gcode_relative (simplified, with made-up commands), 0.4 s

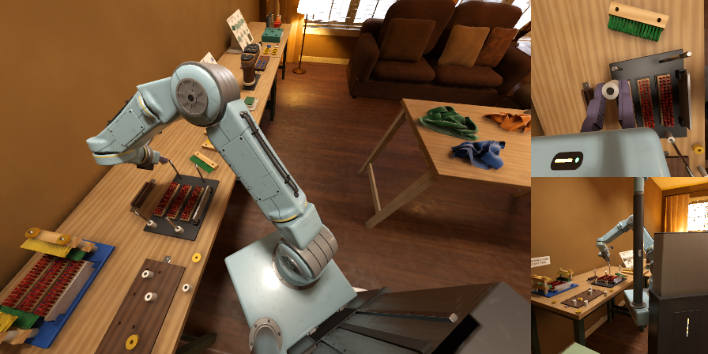R 562 276 976, 43 -34 -84, -63 -78 -1, 18. Camera 4 150 1465, 52 -28 -81, -47 -88 0

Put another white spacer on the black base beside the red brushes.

G91 G1 X4.9 Y-4.0 Z-0.9 A0.0 B0.0 C0.0 S0.0
